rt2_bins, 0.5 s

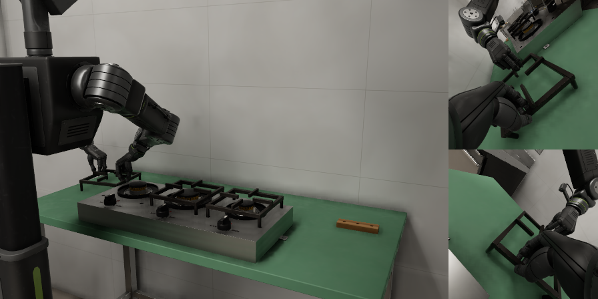R 498 149 46, 0 0 -100, -14 99 0, 5, tips 12 30 104, 19 47 105, 4 47 105, -8 34 52, -17 33 47. L 520 317 46, 0 0 -100, -14 99 0, 5, tips 12 -31 104, 19 -48 106, 5 -48 105, -9 -34 52, -18 -33 47. Base. Camera -687 -935 521, 86 46 -22, 47 -88 -1

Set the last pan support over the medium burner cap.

0 125 124 162 128 127 126 255 128 128 128 128 129 129 128 128 128 128 128 126 128 128 126 127 124 163 128 129 126 255 128 128 128 128 128 128 128 128 128 128 128 126 127 128 126 128 128 128
